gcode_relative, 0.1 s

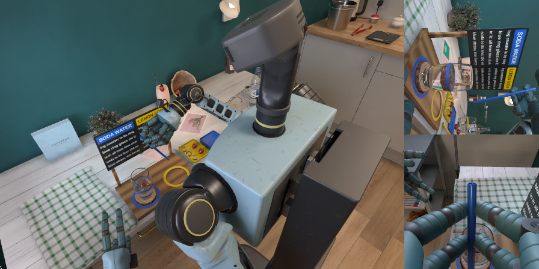R 426 78 282, 8 89 -44, 100 -8 1, 3, tips 19 -9 131, 19 10 131, -19 9 131, -19 -10 130. L 312 309 166, 86 -51 -7, 3 -8 100, 112, tips 19 66 131, 19 -66 131, -19 -66 131, -19 66 131. Base. Camera -126 384 823, 53 -54 -65, -73 -68 -4

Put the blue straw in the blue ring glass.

T1 G91 G1 X4.1 Y13.0 Z5.1 A3.2 B-0.5 C-0.3 S0.0
